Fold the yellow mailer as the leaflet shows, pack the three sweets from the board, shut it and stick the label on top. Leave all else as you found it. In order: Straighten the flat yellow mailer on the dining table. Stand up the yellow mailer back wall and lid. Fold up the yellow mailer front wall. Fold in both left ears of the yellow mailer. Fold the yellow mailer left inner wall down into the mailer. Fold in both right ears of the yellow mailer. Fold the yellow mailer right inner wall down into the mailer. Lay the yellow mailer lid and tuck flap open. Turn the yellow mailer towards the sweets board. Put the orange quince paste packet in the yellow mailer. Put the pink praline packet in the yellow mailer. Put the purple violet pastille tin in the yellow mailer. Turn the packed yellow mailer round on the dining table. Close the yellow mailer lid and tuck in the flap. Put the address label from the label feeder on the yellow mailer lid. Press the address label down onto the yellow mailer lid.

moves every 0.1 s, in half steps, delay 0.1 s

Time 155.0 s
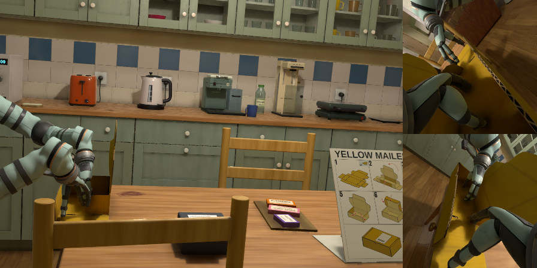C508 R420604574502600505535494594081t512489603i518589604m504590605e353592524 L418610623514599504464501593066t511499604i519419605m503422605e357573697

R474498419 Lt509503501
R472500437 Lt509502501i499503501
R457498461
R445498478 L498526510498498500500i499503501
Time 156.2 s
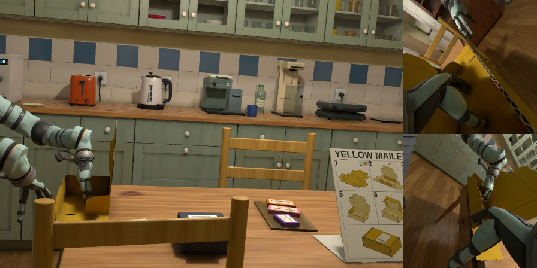C508 R399604561502600505534495594081t512489603i518589604m504590605e334594509 L417610623514599504463501593061t510498605i518421605m503427605e357573697

R553496531 Lt503496501i500505501
R551496541 Lt503497501i500504501
R539496553m499501500 Li500503500m500499500
R520496563
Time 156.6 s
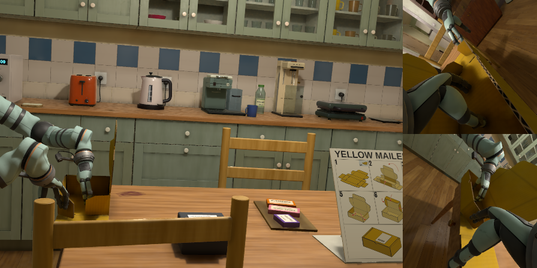C508 R409604568501600505534495594081t512489603i518589604m504589606e345593516 L417610623514599504464502593063t510499605i518422605m503425605e356573697

R500496564m499501499e515512538 Lt503496500
R482498562i500502499 Lt503497500
R464500555i500503499 Li500502501m500499500
R457502541 Lt503498501
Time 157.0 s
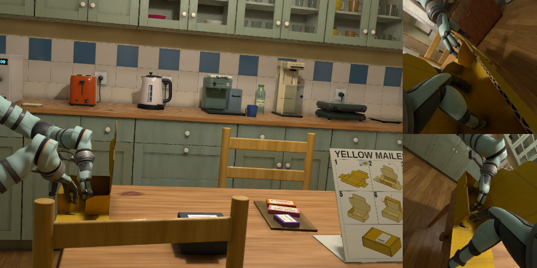C508 R410603581502600505535495594081t512489603i518587605m503590605e349595524 L417610623514599504464501593064t510499604i518422605m503424605e357573697

R473500521i500504499m500500501
Li500502500
Lt503499500
R508496494498498498500t500501500i502500500
